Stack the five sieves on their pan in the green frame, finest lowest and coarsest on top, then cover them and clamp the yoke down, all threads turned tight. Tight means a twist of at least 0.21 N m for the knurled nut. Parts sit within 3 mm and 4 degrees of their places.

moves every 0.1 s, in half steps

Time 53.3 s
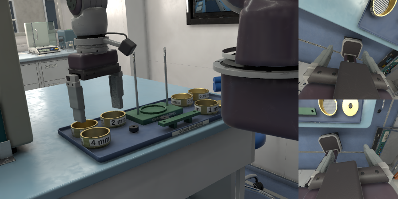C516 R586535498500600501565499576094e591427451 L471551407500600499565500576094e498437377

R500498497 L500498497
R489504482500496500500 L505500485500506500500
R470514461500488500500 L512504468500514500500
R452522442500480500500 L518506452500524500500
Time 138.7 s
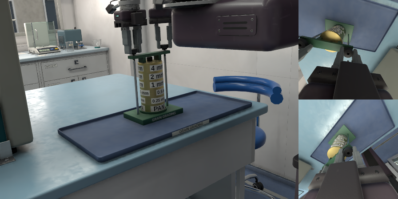C516 R510529521499600500600501506029e554429489 L485530500500600500422500437028e503426452

R502498497500458500509 L500498500502456501500
R501498498500412500500 L503498499501412498500
R500498500500394500500 L503498499501394498500
R501498498498392499500e500506500 L503498499500390500500
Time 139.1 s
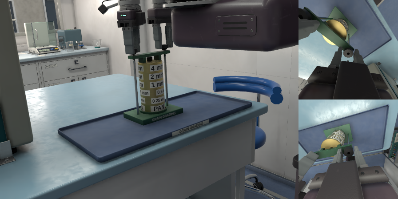C516 R510529521499600500582500557038e554429489 L485530500500600500466500406038e503426452

R504498498500394500500 L504498498500390500500
R503498499500394500500 L504498498501392498500
R501496498500392500500 L501498498501392498500
R499498497500392500500 L499500497500392500500
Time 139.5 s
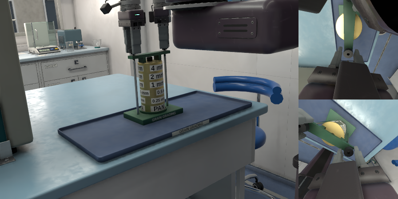C516 R510529521500600500503500600038e554429488 L485530500500600500557500418038e503426452

R501498498500394500500 L501498498500392500500
R501498498500394500500 L503498499501394498500
R501498498500392500500 L501498498501394498500
R501500498500392500500 L501498498498392499500
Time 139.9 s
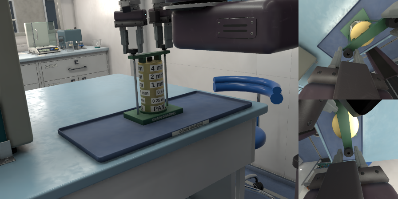C516 R510529521500600500428500569038e554429488 L485530500500600500599500487038e503426452

R501500498499394502500 L501498498498392499500
R501498498499394502500 L501498498501392498500
R503498499500394500500e503506499 L502498497501392498500e498498499
R504498498500392500500 L502498497500394500500
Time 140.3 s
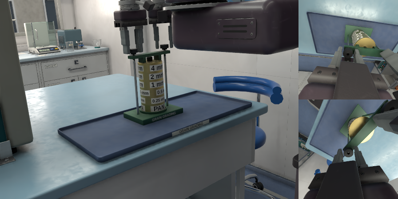C516 R510529521500600500400500505038e554429488 L485530500500600500583500556038e503426452

R502498497500392500500 L501500498500394500500
R501498498499402502500 L501500498501400498500
R500498500499440502500 L501498498501438498500
R501498498500480500500 L501498498500480500500
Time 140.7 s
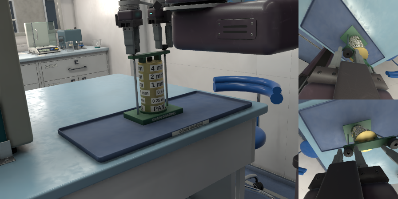C516 R510529521500600500420500440038e554429488 L485530500500600500528500596038e503426452

hold
hold
R501498498
hold
R501498498500524500480 L501498498500524500480
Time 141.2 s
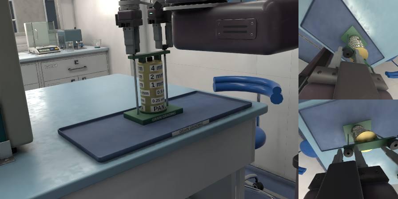C516 R510529521500600500418500442038e554429488 L485530500500600500531500595038e503426452

R501498498502568501500 L501498498500568500500
R501498498502598501500 L503498499502598501500
R501498498500608500500 L503498499501608503500
R501498498501608498500 L503498499499608502500
